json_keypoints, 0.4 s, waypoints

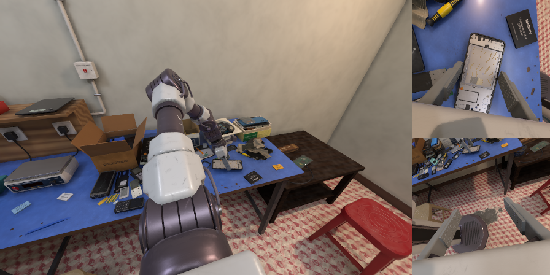R 377 -29 245, -2 77 -64, 100 -1 -3, 92. L 351 621 27, 40 -14 -91, -33 -95 0, 75. Camera 77 87 579, 22 80 -55, 96 -27 0
{"right": {"points": [378.6, -121.1, 321.9, 320.6, -28.9, 246.6, 432.6, -29.7, 242.8]}, "left": {"points": [303.2, 637.7, 135.3, 335.9, 576.3, 26.6, 366.9, 666.3, 26.7]}}

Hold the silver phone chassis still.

{"right": {"points": [365.5, -22.0, 281.2, 307.6, 74.4, 211.3, 419.6, 74.4, 208.3]}, "left": {"points": [306.0, 585.3, 156.2, 360.7, 544.4, 47.7, 353.5, 634.1, 47.7]}}
